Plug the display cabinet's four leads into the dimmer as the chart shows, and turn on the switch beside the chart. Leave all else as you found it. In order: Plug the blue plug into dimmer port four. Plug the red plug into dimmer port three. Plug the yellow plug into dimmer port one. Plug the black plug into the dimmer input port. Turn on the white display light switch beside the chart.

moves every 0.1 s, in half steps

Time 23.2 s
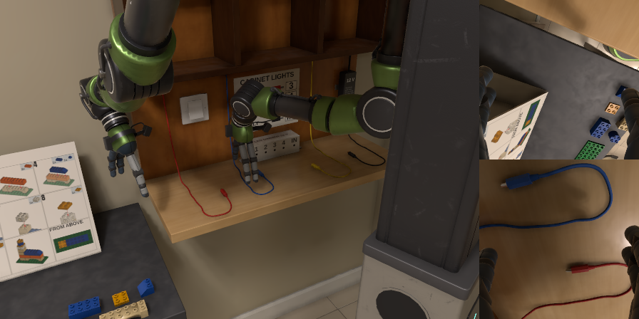C527 R499634498500600500531500405126t500425646i512574647m488574647e573567427 L427623464500600502566501425126t500575645i512426647m488426647e458538407

R501498498 L501498496
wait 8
R501498496 L501498498t500499500i500501500m500501500
R504498489495502507500 L495506496504504506500t500491500i500509500m500509500
R506494479490504511500 L488514492509510512500t500488500i500512500m500512500
R508492465483508519500 L479522486514516520500t500489500i500511500m500511500
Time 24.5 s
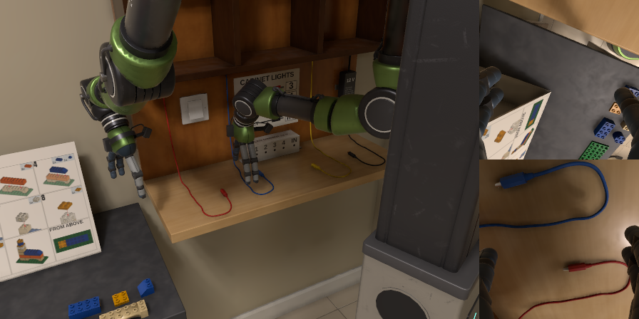C527 R500634497498600498531499405126t500425646i512574647m488574647e573567426 L426624465498600503565503424117t500568646i512434647m488434647e459540406

R510488455478510526500 L475526481517522525500t500489500i500511500m500511500
R512486447473512529500 L473526475517524529500t500489500i500511500m500511500
R514484443472512530500 L474522472517526529500t500489500i500511500m500511500
R512482449475512529500 L477516469515528531500t500489500i500511500m500511500
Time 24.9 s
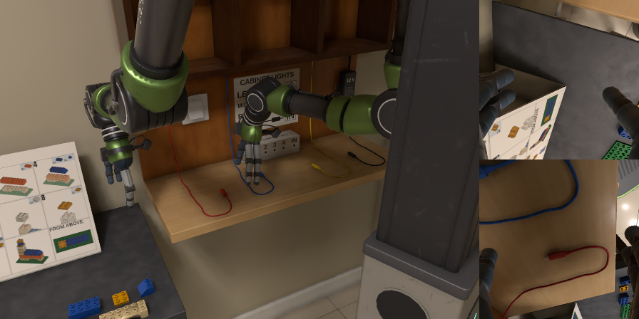C527 R501632488482597485525490404126t500425646i512574647m488574647e578567422 L422629461484598514552520417088t500553646i512448647m488448647e464548398

R509486457479510524500 L480512465513530530500t500489498i500511497m500511497
R506490470486506516500 L486506461510532531500t500489494i500511493m500511493
L491502454508534531500t500488489i500512488m500512488
L495498449504534529500t500487485i500513486m500513486
